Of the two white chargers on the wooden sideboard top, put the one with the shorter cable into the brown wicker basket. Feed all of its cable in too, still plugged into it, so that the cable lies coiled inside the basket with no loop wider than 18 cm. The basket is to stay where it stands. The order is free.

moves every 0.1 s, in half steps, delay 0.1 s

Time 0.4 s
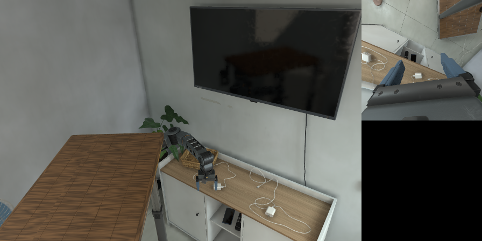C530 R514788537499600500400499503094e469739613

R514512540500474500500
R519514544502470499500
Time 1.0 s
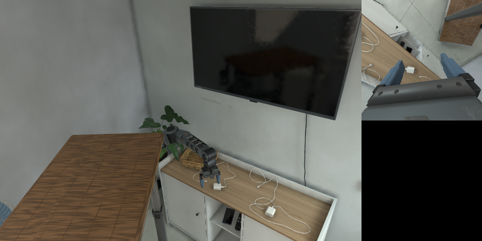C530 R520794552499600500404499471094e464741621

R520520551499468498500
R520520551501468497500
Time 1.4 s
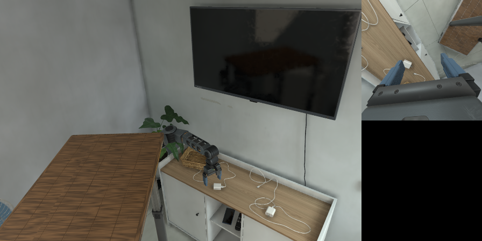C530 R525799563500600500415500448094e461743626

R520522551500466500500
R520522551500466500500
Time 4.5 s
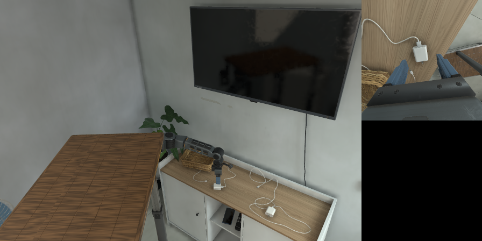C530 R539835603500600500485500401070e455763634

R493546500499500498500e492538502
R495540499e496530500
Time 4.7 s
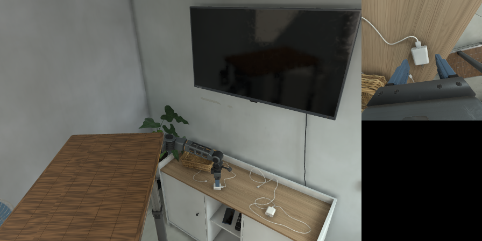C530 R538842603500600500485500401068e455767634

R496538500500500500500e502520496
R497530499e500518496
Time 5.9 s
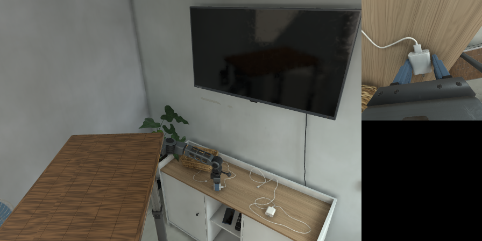C530 R537853603500600500485500401049e454774633

R499496498500500500490
R499496498500500500490
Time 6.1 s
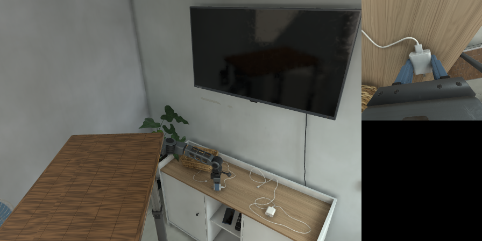C530 R537853603500600500485500401047e454774633

R497496499500500500490
hold
hold
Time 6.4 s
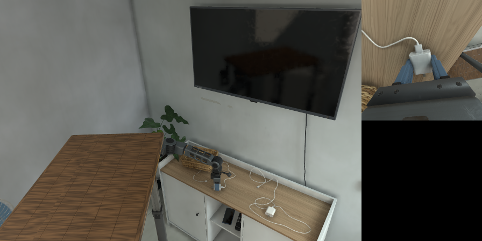C530 R537853603500600499485499401047e454774633

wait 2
R499494498
R499484498e500488500
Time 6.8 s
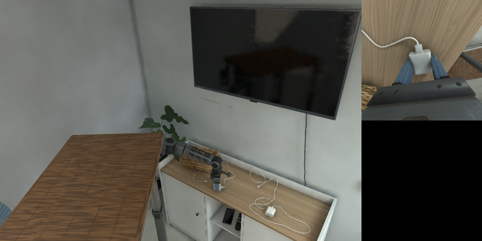C530 R537853603500600499485499401047e454774633

R499470498e500472500
R499456498e500462500
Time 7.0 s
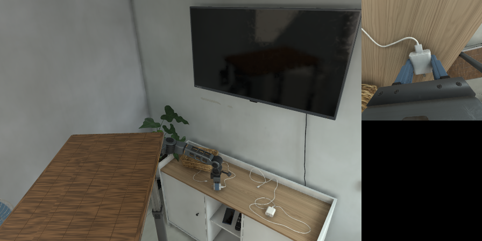C530 R537851603500600499485499401047e454773633

R499448498e498456501
R499446498e498452501
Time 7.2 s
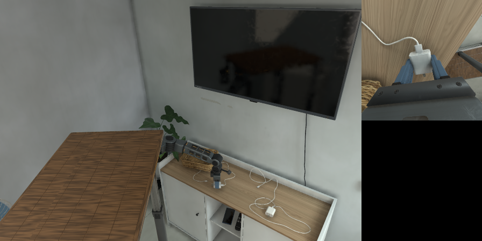C530 R537846603500600499485499401047e454769634

R499448498e500452500
R499450498e500454500
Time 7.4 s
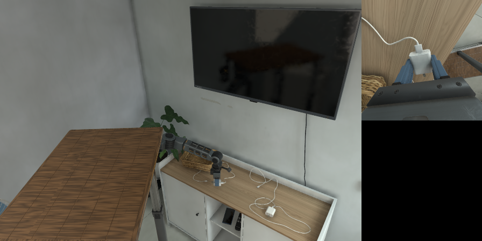C530 R537841603500600499485499401047e454764634

R499452498e500456500
R497454499e498458501
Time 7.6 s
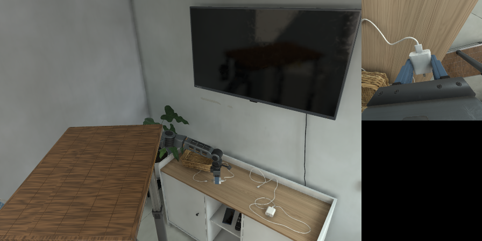C530 R537836603500600499485499401047e454758634

R497452499e498458501
R499450498e500456500
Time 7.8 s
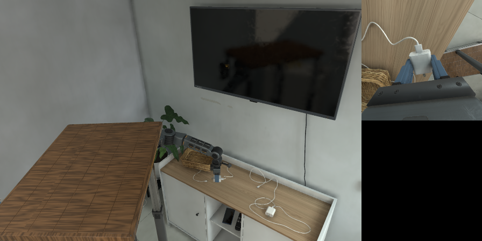C530 R537831603500600499485499401047e454754634

R499454498e500456500
R499454498e500458500
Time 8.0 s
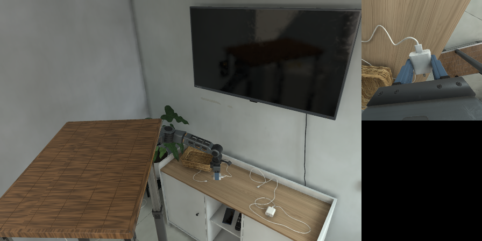C530 R537826603500600499485499401047e454749634

R499454498e500458500
R499458498e500462500
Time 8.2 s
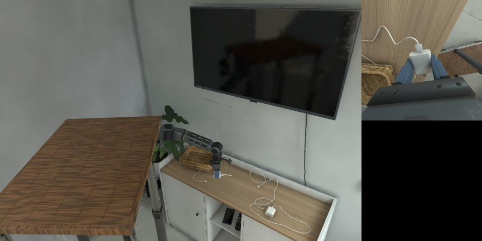C530 R537821603500600499485499401047e454744634

R499468498e501468497
R497482499e497482499
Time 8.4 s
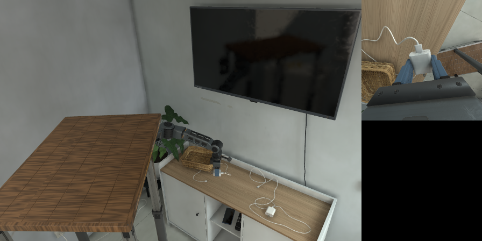C530 R537818603500600499485499401047e454740634

Re502490499
hold
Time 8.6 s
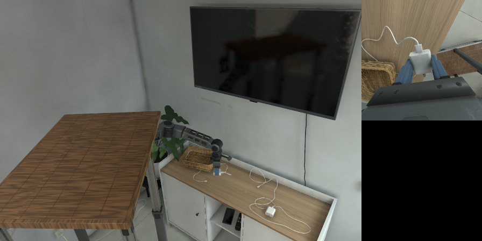C530 R537817603500600499485499401047e454738633

R499492498
hold
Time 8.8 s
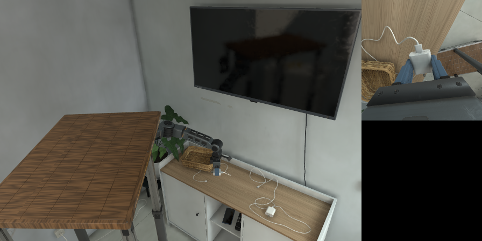C530 R537817603500600499485499401047e455737633

hold
hold
R501480506502496499500
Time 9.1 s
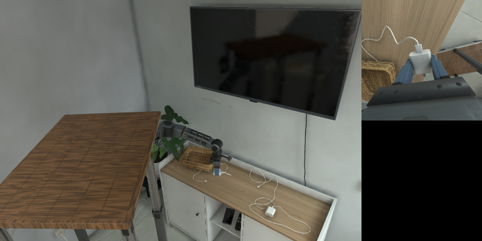C530 R537817603500600499485499401047e455737633

R504464514502490499500
R508442525502484499500
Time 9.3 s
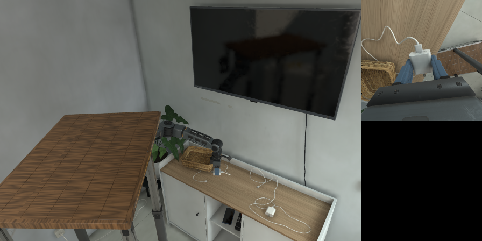C530 R537816604500600500486500401047e455736634

R511426535500482500500
R513412541500478500500
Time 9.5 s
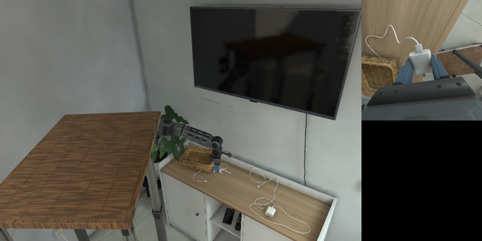C530 R538810607500600500492500400047e454734634

R516404547500474500500
R516400547500472500500
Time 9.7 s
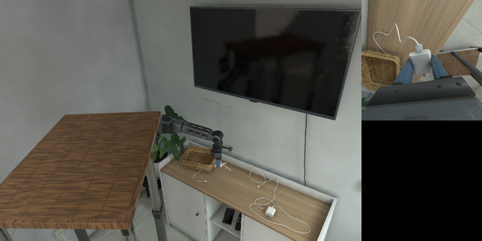C530 R540801611500600500500500400047e454729635

R517400548502472499500
R518404547507474492500
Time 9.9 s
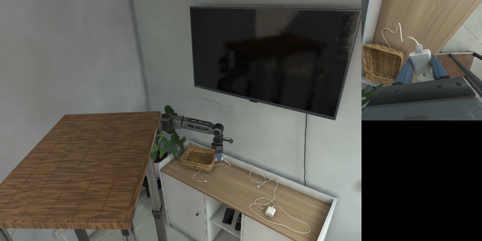C530 R542791617500600500510500401047e454723636

R520406546511474487500
R522404545512472481500
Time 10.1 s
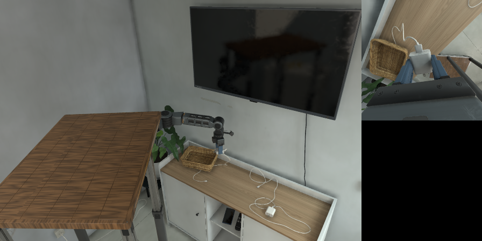C530 R544781622502600502520501402047e454718636

R521404541513472479500
R518404536515474478500
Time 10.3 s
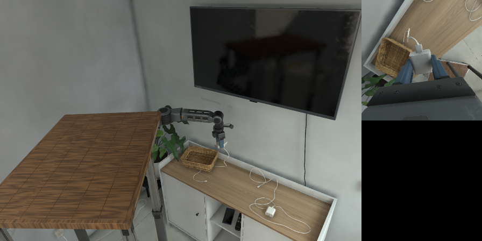C530 R546771627508599507530504405047e452712636

R517406529515474478500
R517414520510474478500
